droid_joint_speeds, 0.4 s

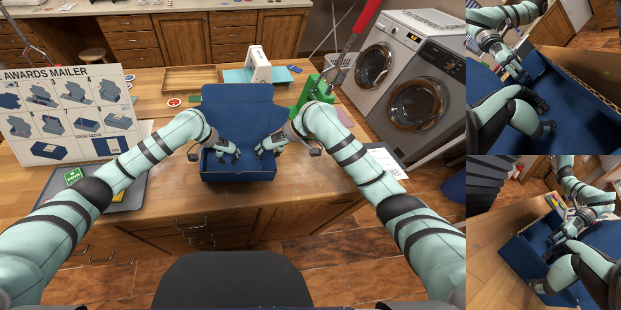R joints 38 35 -25 98 103 -99 -20, 461 -124 41, 9 0 -100, -1 100 0, 32, tips 13 18 104, 18 62 105, 3 63 105. L joints 48 27 -43 90 94 -84 -9, 459 13 14, 0 0 -100, -9 100 0, 20, tips 13 -25 103, 18 -56 105, 4 -58 105. Torso joints 291. Base. Head -1 49. Camera 108 -1 530, 59 -1 -81, -1 -100 0

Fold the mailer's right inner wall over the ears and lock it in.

[-0.36, -0.07, 0.15, 0.35, -0.61, 0.35, -0.42, 0.73, 0.000, 0.006, 0.000, 0.000, -0.006, 0.000, 0.000, -0.006, 0.001, 0.00, 0.00, 0.00, -0.01, 0.00, 0.00, 0.00, 0.70, 0.000, 0.000, 0.000, 0.000, 0.000, 0.000, 0.000, 0.000, 0.000, 0.000, 0.000, 0.000, 0.000, 0.00, 0.00]
